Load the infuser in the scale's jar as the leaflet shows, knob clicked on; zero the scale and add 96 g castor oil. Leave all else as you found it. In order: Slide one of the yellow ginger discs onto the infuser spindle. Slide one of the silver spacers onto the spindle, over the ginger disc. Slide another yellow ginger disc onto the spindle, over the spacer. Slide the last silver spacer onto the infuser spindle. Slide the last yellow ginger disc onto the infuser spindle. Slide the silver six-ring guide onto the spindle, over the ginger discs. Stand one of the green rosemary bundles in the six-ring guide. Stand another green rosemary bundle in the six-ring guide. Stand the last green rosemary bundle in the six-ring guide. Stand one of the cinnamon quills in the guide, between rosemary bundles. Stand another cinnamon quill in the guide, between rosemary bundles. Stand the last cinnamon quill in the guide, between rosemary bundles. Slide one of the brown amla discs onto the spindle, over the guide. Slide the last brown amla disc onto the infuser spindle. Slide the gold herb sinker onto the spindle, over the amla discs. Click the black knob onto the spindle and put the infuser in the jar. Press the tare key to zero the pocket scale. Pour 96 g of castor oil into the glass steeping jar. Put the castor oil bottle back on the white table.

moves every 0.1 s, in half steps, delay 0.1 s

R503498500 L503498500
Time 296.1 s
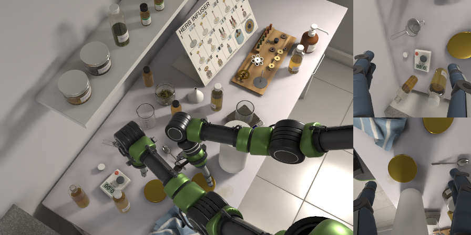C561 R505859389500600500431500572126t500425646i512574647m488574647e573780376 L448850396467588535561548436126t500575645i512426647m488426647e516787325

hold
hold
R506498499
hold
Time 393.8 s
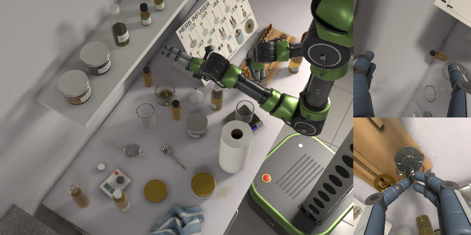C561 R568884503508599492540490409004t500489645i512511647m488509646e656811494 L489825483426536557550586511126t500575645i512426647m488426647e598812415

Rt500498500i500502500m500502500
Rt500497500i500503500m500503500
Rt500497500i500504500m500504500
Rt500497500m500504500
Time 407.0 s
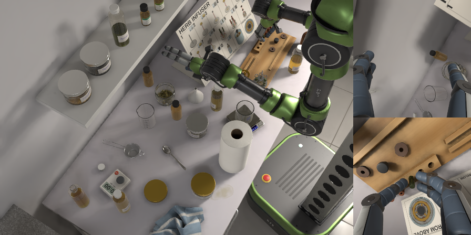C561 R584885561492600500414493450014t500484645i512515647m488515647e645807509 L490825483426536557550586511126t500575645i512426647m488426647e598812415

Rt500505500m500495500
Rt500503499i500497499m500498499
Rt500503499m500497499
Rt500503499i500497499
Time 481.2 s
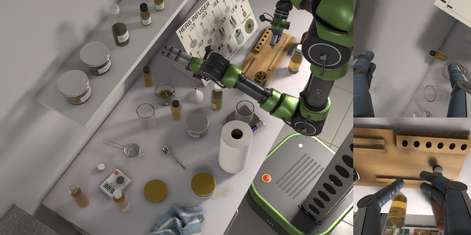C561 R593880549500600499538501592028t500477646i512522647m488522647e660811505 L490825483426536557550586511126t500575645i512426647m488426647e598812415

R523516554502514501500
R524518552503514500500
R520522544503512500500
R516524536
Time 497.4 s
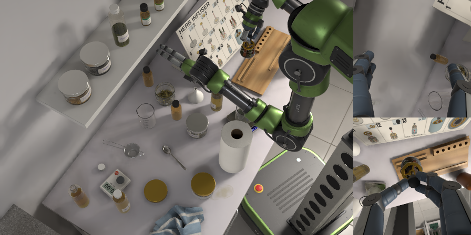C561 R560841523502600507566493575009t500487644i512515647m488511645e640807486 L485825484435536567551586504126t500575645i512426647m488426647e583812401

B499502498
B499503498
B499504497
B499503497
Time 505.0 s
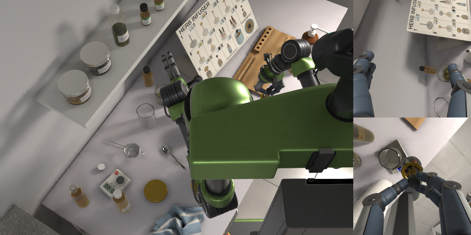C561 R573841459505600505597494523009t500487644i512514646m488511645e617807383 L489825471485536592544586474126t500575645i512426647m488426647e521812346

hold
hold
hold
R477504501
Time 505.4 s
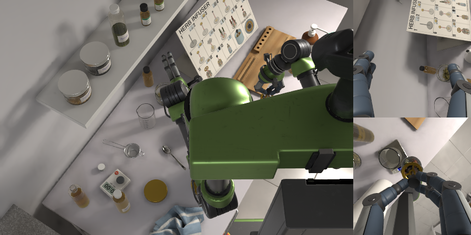C561 R573841459505600505597494523009t500487644i512514646m488511645e617807383 L489825470485536592544586474126t500575645i512426647m488426647e521812346

R453512503497500500500
R432516505
R428518505497500500500
R435516505
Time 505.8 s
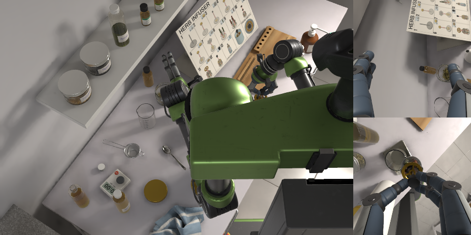C561 R565843460505600503597494523009t500487644i512514646m488511645e615806385 L489825470485536592544586474126t500575645i512426647m488426647e521812346

R446514503
R459512502
R469510502
R483508500
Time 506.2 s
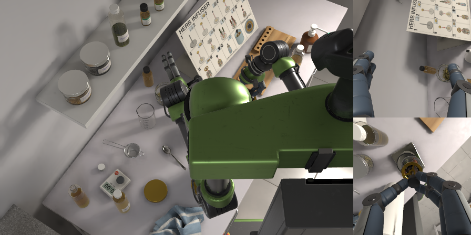C561 R556846461505600503597494523009t500487644i512514646m488511645e611804388 L488825470485536592544586474126t500575645i512426647m488426647e521812346

R493504500
R498502499
R500504497
R501508498
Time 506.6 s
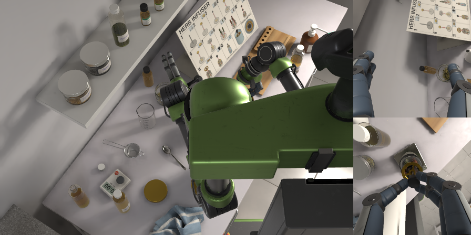C561 R554847461505600503597494523009t500487644i512514646m488511645e610803389 L488825470485536592544586474126t500575645i512426647m488426647e521812346

R501514498
R501518498
R502522497
R502532497
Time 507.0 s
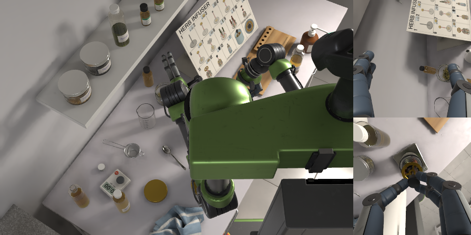C561 R554850461505600503597494523009t500487644i512514646m488511645e610803389 L489825470485536592544586474126t500575645i512426647m488426647e521812346

R502544497
R501554498
R501558498
R501558498
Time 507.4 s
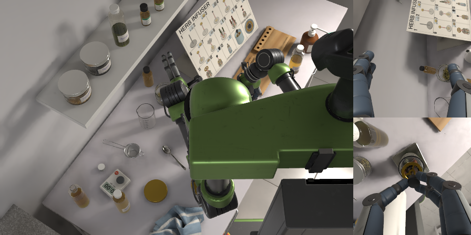C561 R554858461505600503597494523009t500487644i512514646m488511645e610804388 L488825470485536592544586474126t500575645i512426647m488426647e521812346

R502556497
R502544497
R502532497
R501516498
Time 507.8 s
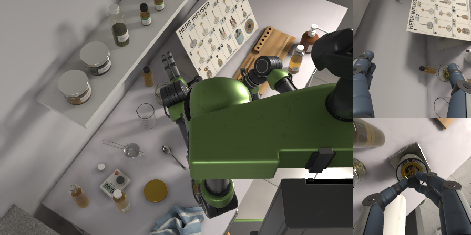C561 R554867461505600503597494523009t500487644i512514646m488511645e610804388 L488825470485536592544586474126t500575645i512426647m488426647e521812346

hold
hold
hold
R501498498t500516493i500484493m500485493
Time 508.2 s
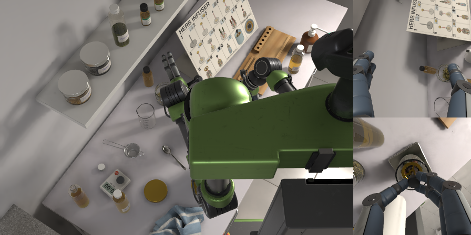C561 R554868461505600503597494523009t500487644i512514646m488511645e610804388 L488825470485536592544586474126t500575645i512426647m488426647e521812346

Rt500506498i500494498m500495498
Rt500499500i500501500m500501500
Rt500498500i500502500m500502500
Rt500497500i500503500m500503500
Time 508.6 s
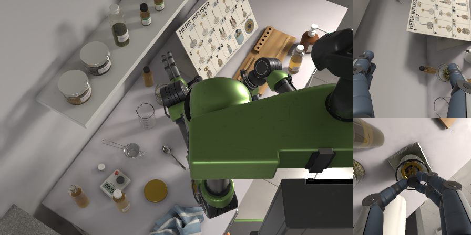C561 R554868461505600503597494523013t500485645i512516647m488512645e610804388 L489825470485536592544586474126t500575645i512426647m488426647e521812346

Rt500497500i500503500m500504500
Rt500487500i500512499m500515500
Rt500480501i500519500m500523501
Rt500474501i500525500m500527501
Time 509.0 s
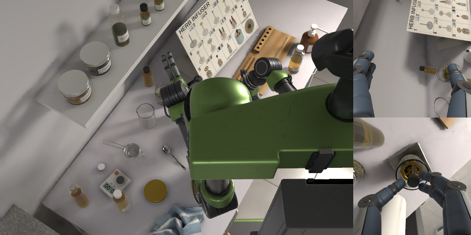C561 R554868461505600503597494523030t500476645i512524647m488522645e610804388 L489825470485536592544586474126t500575645i512426647m488426647e521812346

Rt500473500i500526500m500528501
Rt500477499i500523499m500523500
hold
Rt500493500i500507500
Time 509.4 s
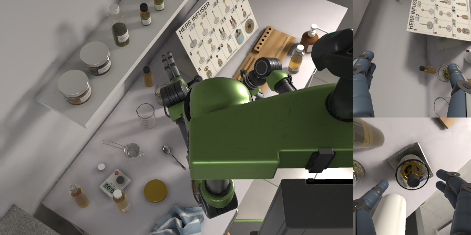C561 R554868461505600503597494523091t500445645i512553647m488553647e610804388 L489825470485536592544586474126t500575645i512426647m488426647e521812346

Rm500503500
Ri500501500
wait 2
R502496497
R502492497
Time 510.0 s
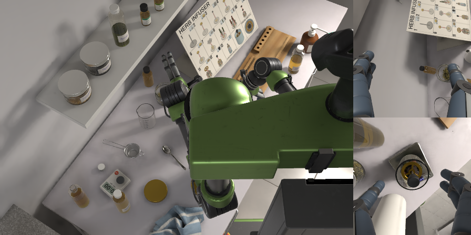C561 R554868461505600503597494523100t500441646i512558647m488558647e610804388 L489825470485536592544586474126t500575645i512426647m488426647e521812346

R502480497
R501470498500498500500
R501464498502484501500
R501464498503468502500
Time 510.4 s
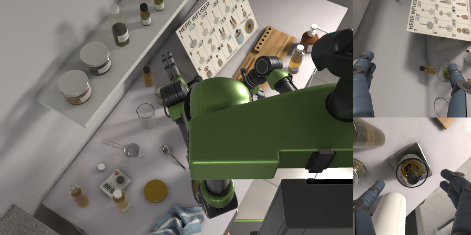C561 R554865461505600503597494524100t500441646i512558647m488558647e610804388 L489825470485536592544586474126t500575645i512426647m488426647e521812346

R501468498504456501500
R502470501507452500500
R502478501507452500500
R500484503510452500500
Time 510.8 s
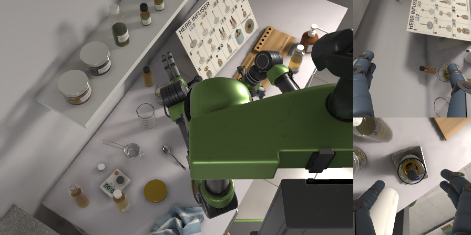C561 R554860462503600507589494546100t500441646i512558647m488558647e610803389 L489825470485536592544586474126t500575645i512426647m488426647e521812346

R500492503510452500500
R499498504511452498500
R498504506513452499500
R496508505513452499500
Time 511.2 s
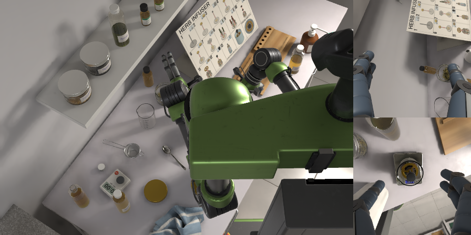C561 R554859463501599514573490567100t500441646i512558647m488558647e609802391 L489825470485536592544586474126t500575645i512426647m488426647e521812346

R495510504514452501500
R494514501514452501500
R494518498514452501500
R494520495513452502500
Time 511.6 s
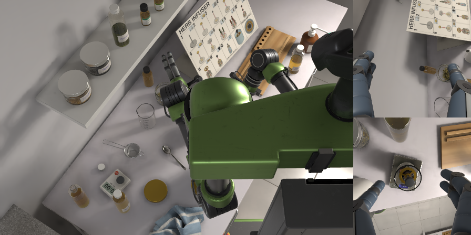C561 R553861464496598521552484584100t500441646i512558647m488558647e608802391 L488825470485536592544586474126t500575645i512426647m488426647e521812346

R491522491513452502500
R491524489513452502500
R493522485510452503500
R496518485509450501500
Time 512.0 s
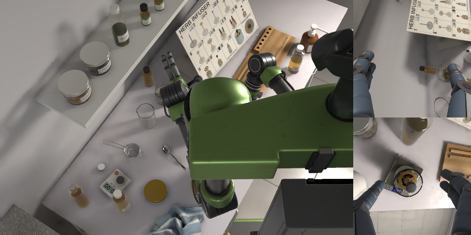C561 R551865463488596527528478593100t500441646i512558647m488558647e607802391 L489825470485536592544586474126t500575645i512426647m488426647e521812346

R501514486506450499500
R503510485506450499500
R507508487504452498500
R508506489506452499500
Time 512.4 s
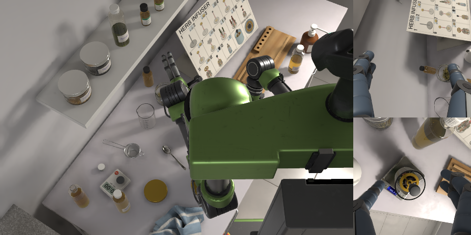C561 R551868461480595526500474597100t500441646i512558647m488558647e607802390 L488825470485536592544586474126t500575645i512426647m488426647e521812346

R508506489505450496500
R509506487505450496500
R509506487505450496500
R509504487504452498500
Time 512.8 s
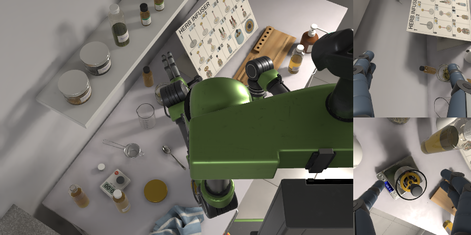C561 R552869459475594522473472592100t500441646i512558647m488558647e607802390 L489825470485536592544586474126t500575645i512426647m488426647e521812346

R509504487504452498500
R510504490504450498500
R510504490505450496500
R511502488505450496500
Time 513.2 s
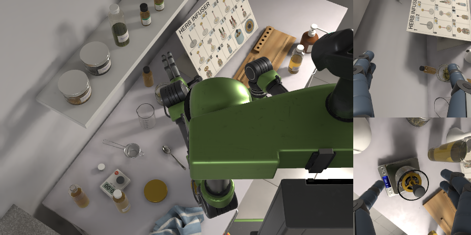C561 R553870457470594516448470580100t500441646i512558647m488558647e606802390 L488825470485536592544586474126t500575645i512426647m488426647e521812346

R511502488507452497500
R511502488507452497500
R511502488507450497500
R511502488505450496500
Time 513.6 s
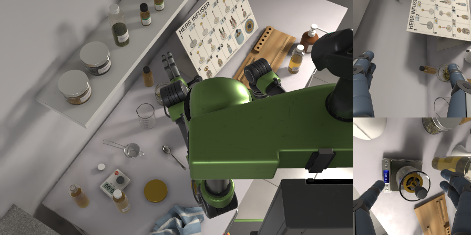C561 R554870456468594511428468562100t500441646i512558647m488558647e607803388 L488825470485536592544586474126t500575645i512426647m488426647e521812346

R511502488504450498500
R510502490504452498500
R510502490506452499500
R510502490507452497500
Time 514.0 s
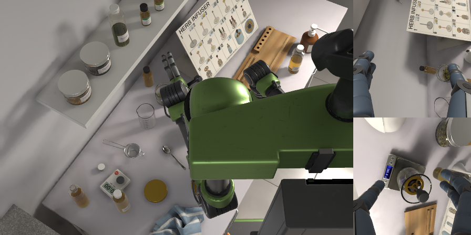C561 R556871454467594504413468538100t500441646i512558647m488558647e607803387 L488825470485536592544586474126t500575645i512426647m488426647e521812346

R511502488507450497500
R511502488507450497500
R511504488506450499500
R510504490506450499500
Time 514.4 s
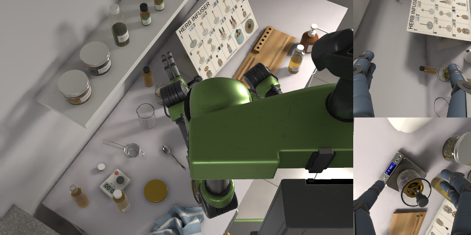C561 R557871452468595498406468511100t500441646i512558647m488558647e608804385 L488825470485536592544586474126t500575645i512426647m488426647e521812346

R510502490506450499500
R508504489507452497500
R509508487507452497500
R511516488506454499500
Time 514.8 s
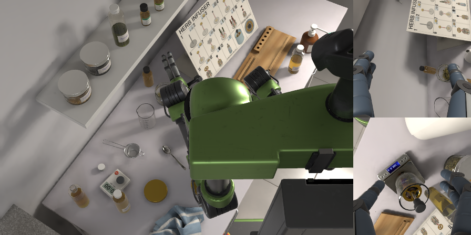C561 R559872450470595492406469483100t500441646i512558647m488558647e609805382 L489825470485536592544586474126t500575645i512426647m488426647e521812346

R509540491504462501500
R507560493504472501500
R504554495
R502532497
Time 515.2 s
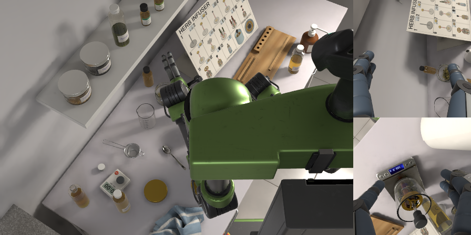C561 R560879449472595488412470463100t500441646i512558647m488558647e610806380 L489825470485536592544586474126t500575645i512426647m488426647e521812346

hold
hold
R502500497500500500500
hold
R502506501
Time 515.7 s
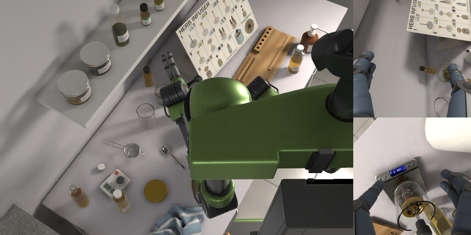C561 R560882449472595488412470462100t500441646i512558647m488558647e610806380 L488825470485536592544586474126t500575645i512426647m488426647e521812346

R501518506
R503528507
R504532505
R503528502
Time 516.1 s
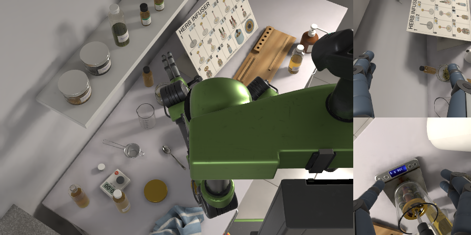C561 R560884450473595488413470462100t500441646i512558647m488558647e609806381 L489825470485536592544586474126t500575645i512426647m488426647e521812346

R502522501
R503518500
R501514498
R501510498
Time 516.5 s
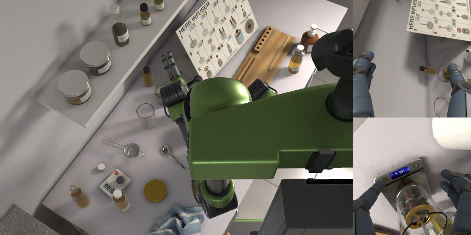C561 R560889450472595488413470462100t500441646i512558647m488558647e608805383 L489825470485536592544586474126t500575645i512426647m488426647e521812346

hold
R501508498
hold
hold
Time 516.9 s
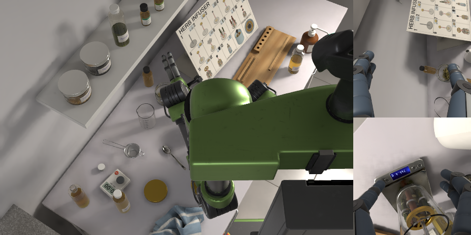C561 R560889450474596489412471462100t500442646i512558647m488558647e608805383 L489825470485536592544586474126t500575645i512426647m488426647e521812346

R502492497
R501474496t500498500
R502458497
R501452498
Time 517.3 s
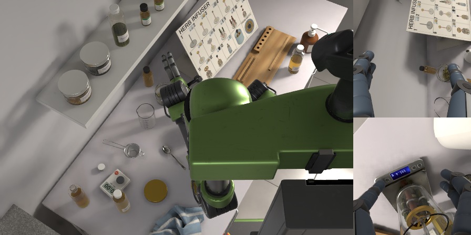C561 R560888450473596488412471462100t500441646i512558647m488558647e608805383 L488825470485536592544586474126t500575645i512426647m488426647e521812346

R501464498
R501478498t500501500
hold
hold
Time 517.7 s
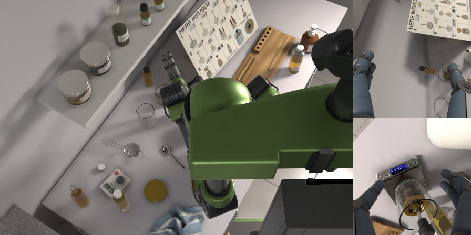C561 R560882450473595488412470462101t500440646i512558647m488558647e609806381 L489825470485536592544586474126t500575645i512426647m488426647e521812346

hold
hold
hold
hold
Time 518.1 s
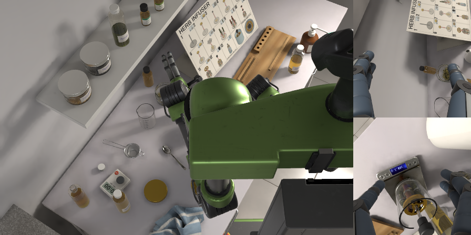C561 R560882451473595488412470462100t500441646i512558647m488558647e610806381 L488825470485536592544586474126t500575645i512426647m488426647e521812346

hold
hold
hold
R527502487499514502500 L496522482491506509500t500496500i500504500m500504500
R554504477498530506500 L491544469483512517500t500488500i500512500m500512500
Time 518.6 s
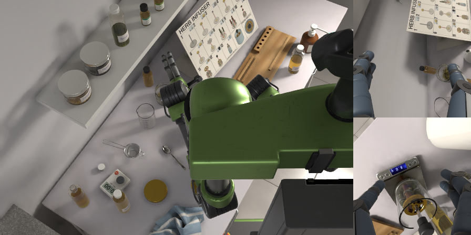C561 R560882450472595488412470462100t500441646i512558647m488558647e610806381 L488825470485536592544586474126t500575645i512426647m488426647e521812346

R569506466496544509500 L487564453475518524500t500488500i500512500m500512500
R568504460495548514500 L486566448471520526500t500489500i500511500m500511500
R559502456497548515500 L485568445470520525500t500489500i500511500m500511500
R551502453497548515500 L485566445468522524500t500489500i500511500m500511500
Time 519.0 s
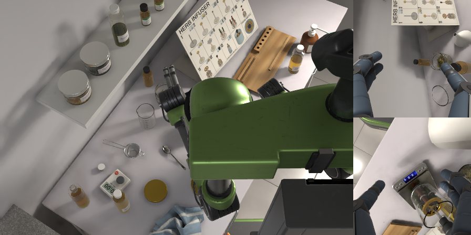C561 R570883446465594493408465484100t500441646i512558647m488558647e616809375 L486835463489546588529586459103t500561646i512441647m488441647e522811344

R538502451497546518500 L485566445469522522500t500489500i500511500m500511500
R529500452497546518500 L485564442468522521500t500489500i500511500m500511500
R519498452496546519500 L486562438466524520500t500500499i500500499m500500499
R514496453497546518500 L486558438467524518500t500493500i500506500m500506500
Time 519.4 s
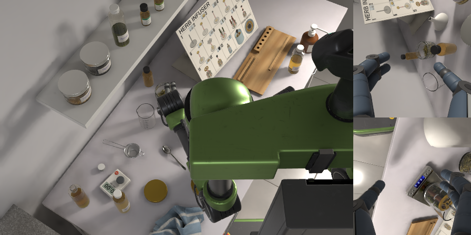C561 R576883438456590503411456509100t500441646i512558647m488558647e624811364 L484846454493560580512580441076t500547646i512454647m488454647e523811343

R508496454498546520500 L487556436467524515500t500497500i500503500m500503500
R506496457498546520500 L488556437467524515500t500495500i500505500m500505500
R502494462498546520500 L487552436468526514500t500493500i500506500m500506500
R498492464498546520500 L487550436466528513500t500483498i500513499m500513499
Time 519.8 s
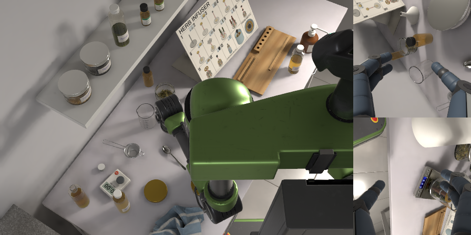C561 R577882431448584514422447532100t500441646i512558647m488558647e629812354 L482856444497573568496568427069t500544646i512457647m488457647e524811343

R496492468496546519500 L487546436467528511500t500496500i500503500m500503500
R495492469496546519500 L487542436466526510500t500505500i500497500m500497500
R494492474496546519500 L485540435466526510500
R495492477496546519500 L484536437465528507500
